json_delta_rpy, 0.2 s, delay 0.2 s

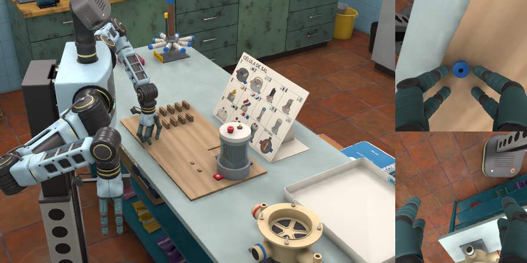R 131 -490 319, 0 0 -100, 0 100 0, 112, tips 19 -66 131, 19 66 131, -19 66 131, -19 -66 131. L 233 315 30, 0 0 -100, 61 79 0, 33, tips 19 24 131, 19 -25 132, -19 -24 131, -19 24 131. Base. Camera 248 -1570 1248, 8 84 -53, 100 -10 0

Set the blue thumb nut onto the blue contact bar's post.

{"left": {"grip": 0.19, "thumb": {"thumb_x": 0.0, "thumb_y": -6.1, "thumb_z": 0.0}, "index": {"index_x": 0.0, "index_y": 5.7, "index_z": 0.1}, "middle": {"middle_x": 0.0, "middle_y": 6.4, "middle_z": 0.0}, "ring": {"ring_x": 0.0, "ring_y": -5.2, "ring_z": 0.0}}}
